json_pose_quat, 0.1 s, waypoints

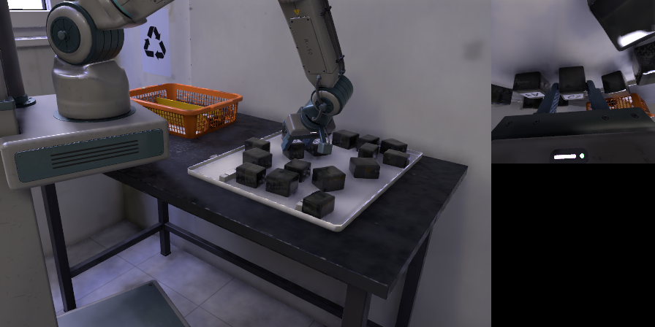R 506 -150 39, 19 65 -74, -96 28 0, 46. Base. Camera -158 -853 379, 54 75 -38, 82 -58 3
{"arm": {"position": [0.506, -0.150, 0.039], "rotation": [0.288, -0.557, 0.748, 0.217], "gripper": 0.046}, "base": [0.000, 0.000, 0.000]}

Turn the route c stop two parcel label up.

{"arm": {"position": [0.508, -0.142, 0.040], "rotation": [0.112, -0.590, 0.794, 0.092], "gripper": 0.051}}
